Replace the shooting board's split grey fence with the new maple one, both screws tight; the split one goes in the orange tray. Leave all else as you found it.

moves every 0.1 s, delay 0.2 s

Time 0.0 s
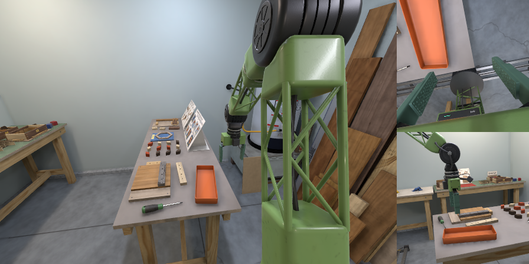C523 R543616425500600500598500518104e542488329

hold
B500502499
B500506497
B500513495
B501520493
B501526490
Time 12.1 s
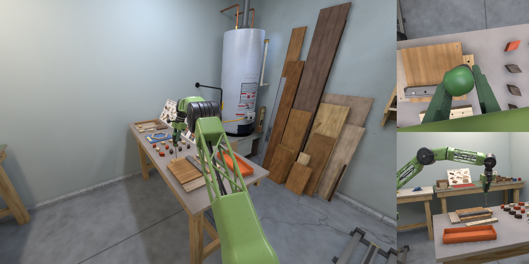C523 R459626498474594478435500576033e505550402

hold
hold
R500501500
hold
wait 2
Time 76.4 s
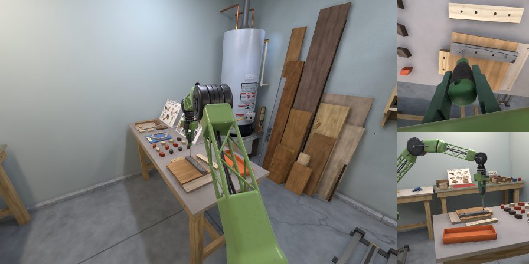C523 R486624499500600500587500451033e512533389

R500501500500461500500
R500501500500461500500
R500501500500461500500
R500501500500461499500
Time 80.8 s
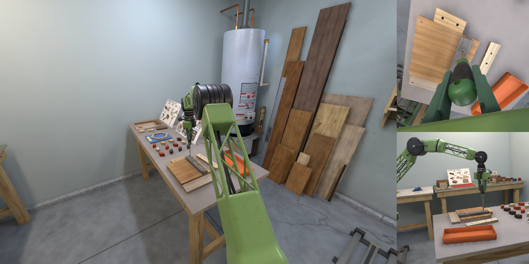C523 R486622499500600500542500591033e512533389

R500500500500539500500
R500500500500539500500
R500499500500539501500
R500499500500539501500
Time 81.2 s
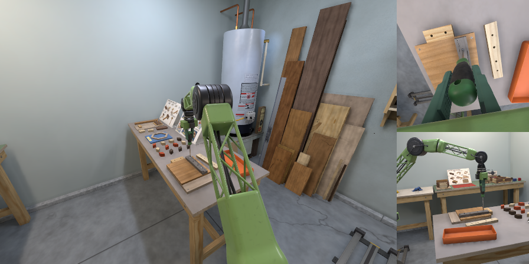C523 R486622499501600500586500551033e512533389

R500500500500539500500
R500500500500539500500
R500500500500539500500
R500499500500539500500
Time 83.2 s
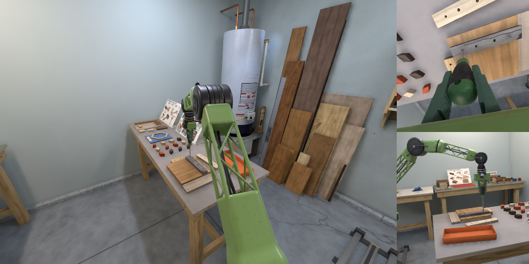C523 R486624499500600500556500417033e512533390

R500501500500461500500
R500501500500461500500
R500501500500461500500
R500501500500461500500
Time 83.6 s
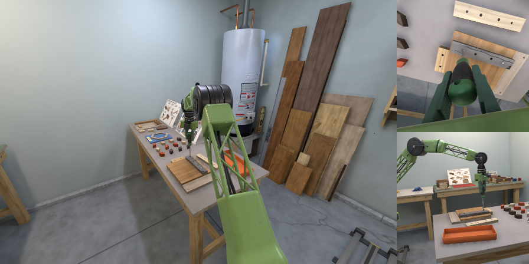C523 R486624499500600500593500464033e512533389

R500501500500461500500
R500501500500461500500
R500501500500460500500
R500501501500460500500
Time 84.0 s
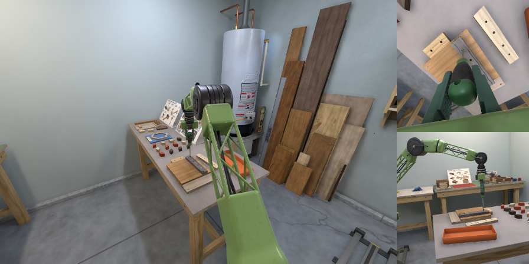C523 R486624499500600500597500524033e512533389

R500501501500461500500
R500501500500461500500
R500501500501461500500
R500501500500461500500
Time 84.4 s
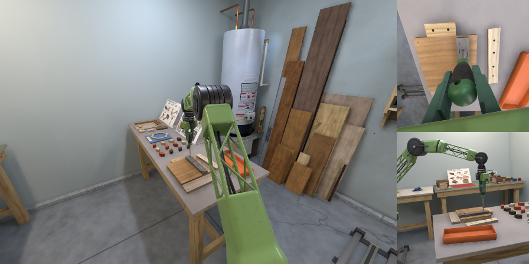C523 R486624499500600500566500575033e512533390

R500501501500461500500
R500501500500461500500
R500501500500461500500
R500501500500461500500
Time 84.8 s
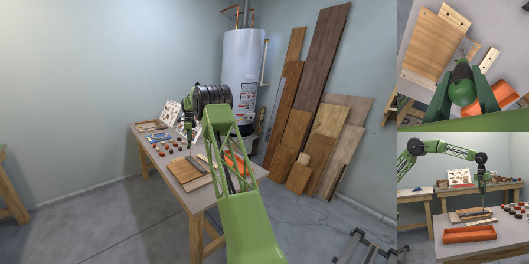C523 R486624499500600500511500599033e512533390

R500501500500461500500
R500501500500461500500
R499501500500461500500
R500501500500461500500
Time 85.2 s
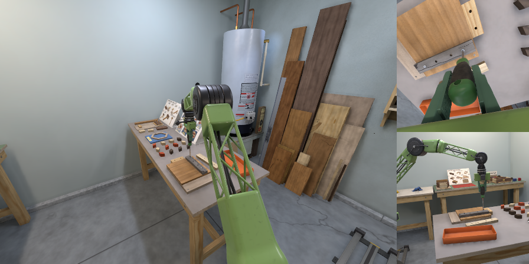C523 R486624499500600500452500588033e512533390

R500501500500461500500
R500501500500461500500
R500501500500461500500
R500501500500461500500
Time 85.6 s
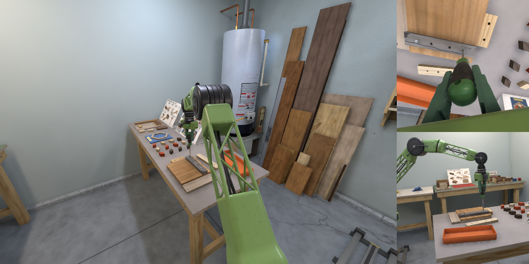C523 R486624499500600500411500545033e512533389

R500501500500471500500
R500501500500487500500
hold
hold
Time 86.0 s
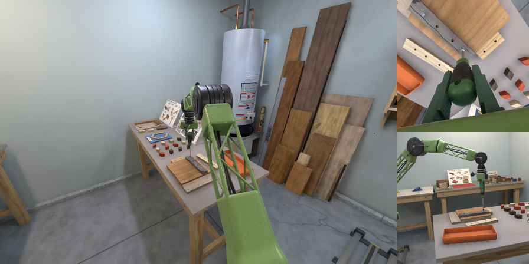C523 R486624499500600500400500498033e512533389

R500497500500503500500
R500494500500507500500
R500494500500519500500
R500498500500532500500
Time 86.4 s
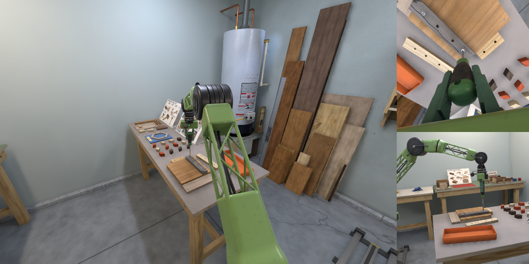C523 R486623499500600500400500500033e512533389

R500500500500538500500
R500499500500539500500
R500499500500539500500
R500500500500539500500
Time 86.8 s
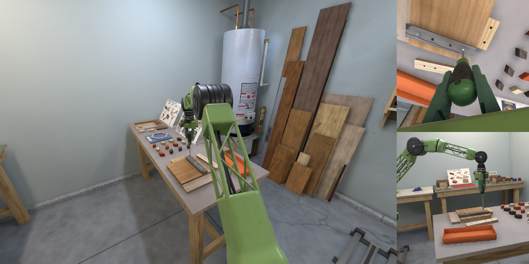C523 R486622499500600500412500547033e512533389

R500500500500539500500
R500500500500539500500
R500500500500539500500
R500500500500539500500
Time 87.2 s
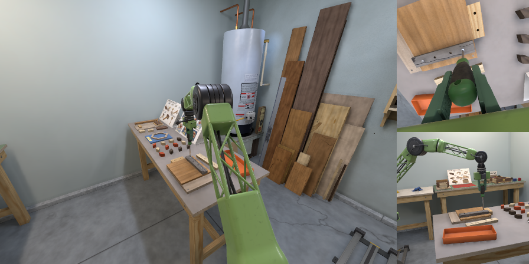C523 R486622499500600500454500589033e512533389

R500500500500538500500
R500500500500538500500
R500500500500539500500
R500500500500539500500
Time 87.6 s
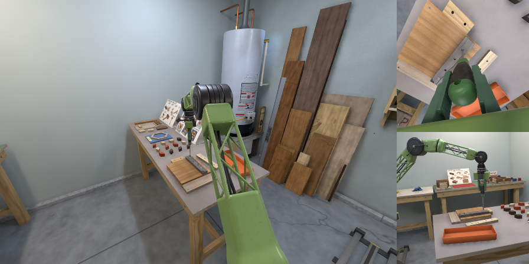C523 R486622499500600500512500599033e512533389

R500499500500539500500
R500499500500539500500
R500500500500539500500
R500500500500539500500
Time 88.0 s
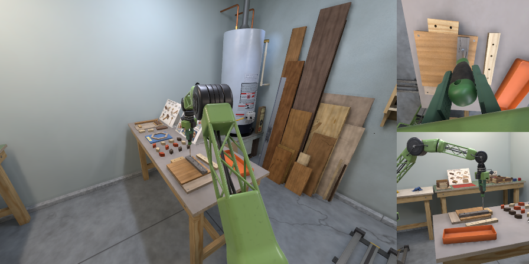C523 R486622499500600500567500574033e512533389

R500500500500539500500
R500500500500539500500
R500500500500539500500
R500499500500538500500
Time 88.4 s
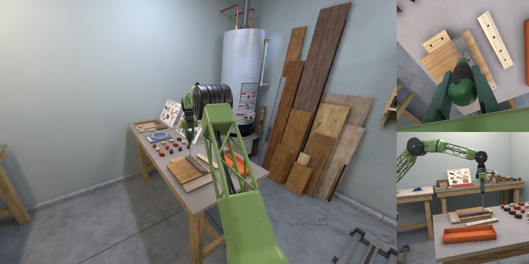C523 R486622499500600500597500523033e512533389

R500499500500538500500
R500500500500539500500
R500500500500539500500
R500500500500539500500
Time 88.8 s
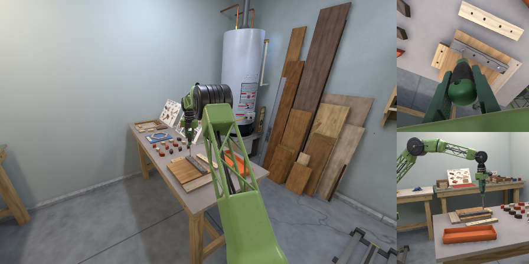C523 R486622499500600500593500464033e512533389

R500500500500539500500
R500500500500539500500
R500499500500539500500
R500499500501539500500
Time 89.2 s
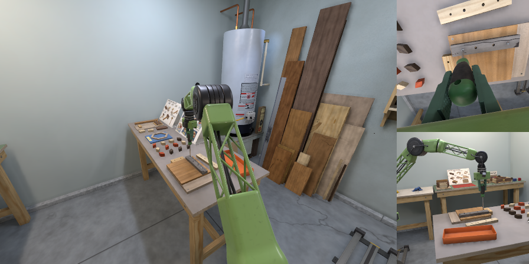C523 R486622499500600500556500417033e512533389

R500500500501538500500
R499503500500525500500
R499507500
R500506500500488500500
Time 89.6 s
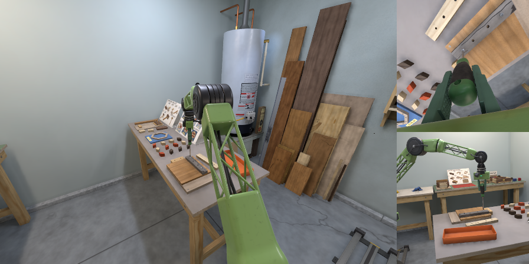C523 R486622499500600500503500400033e512532389

R500501500500470500500
R500501500500462500500
R500501500500461500500
R500501500500461500500
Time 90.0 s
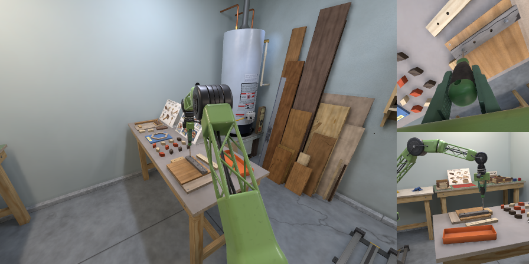C523 R486624499500600500529500404033e512533389

R500501500500461500500
R500501500500461500500
R500501500500461500500
R500501500500461500500
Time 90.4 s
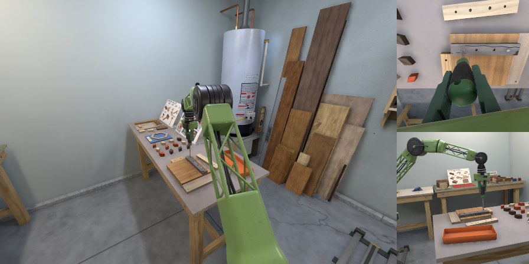C523 R486624499500600500578500438033e512533390

R500501500500460500500
R500501501500460500500
R500501500500461500500
R500501500500461500500
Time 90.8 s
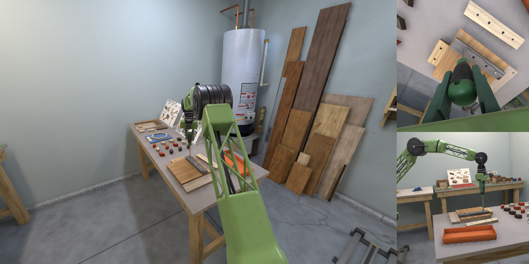C523 R486624499500600500600500494033e512533390

R500501500501461500500
R500501501500461500500
R500501501500461500500
R500501501500461500500
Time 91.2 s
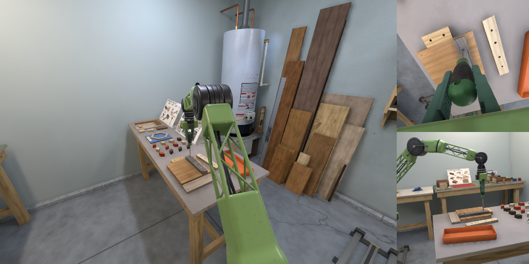C523 R486623499500600500585500552033e512533390

R500501500501461500500
R500501500501461500500
R500501500501461500500
R500501501500461500500
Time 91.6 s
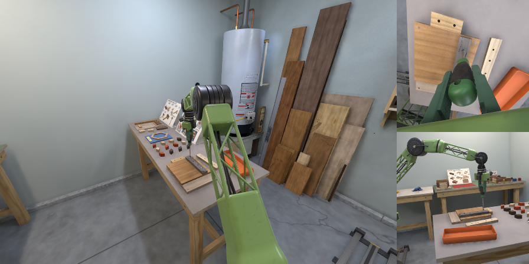C523 R486623499500600500540500592033e512533390

R500501501500461500500
R500501500500461500500
R500501500501461500500
R499501500500461500500
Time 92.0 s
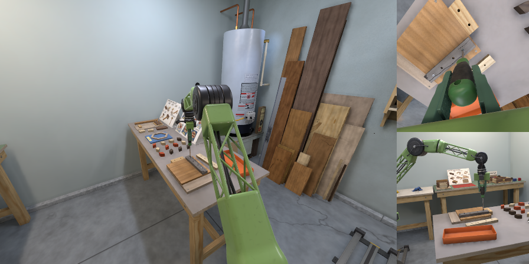C523 R486623499500600500481500598033e512533390

R499501501500461500500
R500501500500460501500
R500501500500460501500
R500501500500461500500
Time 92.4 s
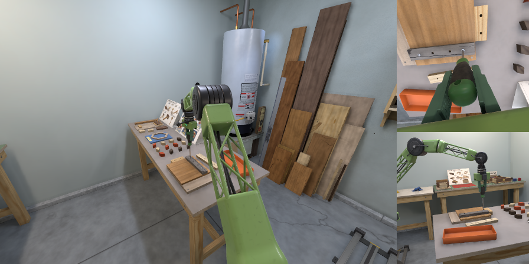C523 R486623499501600500428500570033e512533390

R499501500500461500500
R500501500500461501500
R500501500500472501500
R499501500500488500500
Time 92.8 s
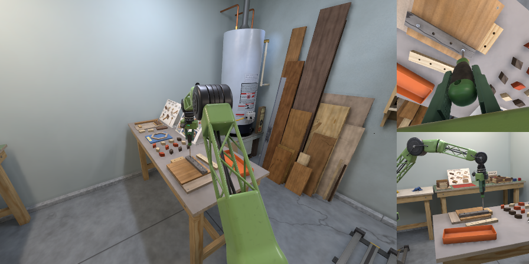C523 R486623499500600500401500516033e512533389

hold
hold
R500500500
R500497500500502501500
